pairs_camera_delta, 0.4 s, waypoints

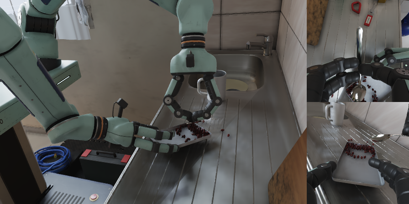R 25 98 732, 87 16 47, 44 17 -88, 86, tips 0 -60 177, 15 32 177, -15 66 177. L 101 44 631, 1 100 6, -98 0 18, 0, tips 0 12 159, 15 -7 160, -15 -7 159. Camera 469, -11 -88 -47

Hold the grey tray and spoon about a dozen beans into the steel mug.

R: position x=-2 y=-8 z=-2 rotation rx=-7.4 ry=+1.0 rz=-2.1 grip=-15 thumb thumb_x=+0 thumb_y=+22 thumb_z=-1 index index_x=+0 index_y=+0 index_z=+0 middle middle_x=+0 middle_y=-36 middle_z=-2 | L: position x=+1 y=+4 z=-5 rotation rx=+1.3 ry=-0.6 rz=+0.1 grip=+1 thumb thumb_x=+0 thumb_y=-3 thumb_z=-2 index index_x=+0 index_y=+2 index_z=+0 middle middle_x=+0 middle_y=+1 middle_z=-1
